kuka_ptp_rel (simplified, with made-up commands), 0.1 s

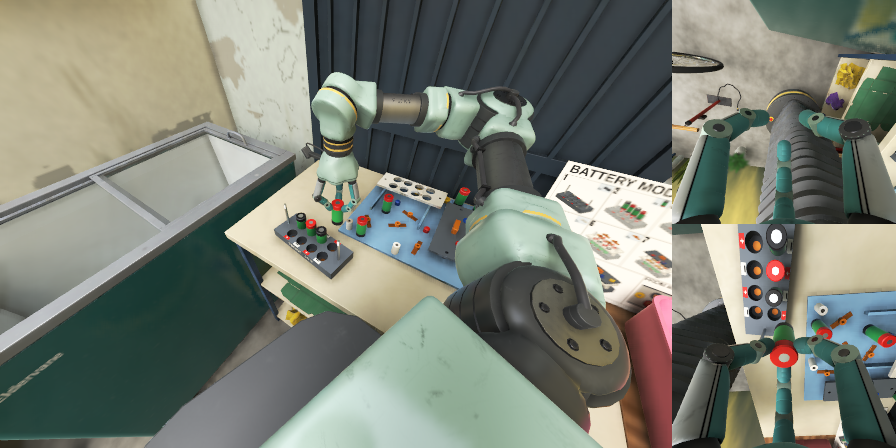R joints 101 61 -92 117 -121 116 -59, 424 -309 1009, 1 -1 -100, -23 -97 0, 25, tips 0 -20 144, 18 11 145, -18 10 145. L joints 136 61 -125 120 -102 104 -11, 390 328 1063, 0 0 -100, 87 -49 -1, 39, tips 0 28 146, 24 -14 147, -24 -13 146. Torso joints 357. Base. Head -37 47. Camera 89 -48 1392, 54 -41 -73, -60 -80 0

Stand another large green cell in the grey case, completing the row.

R: PTP_REL {A1 0.01, A2 0.06, A3 0.11, A4 0.41, A5 -0.06, A6 0.05, A7 0.52}
R: GRIP(10.5)
L: GRIP(39.8)
SET_base({forward 0.0, left -0.1, turn_left -0.04})
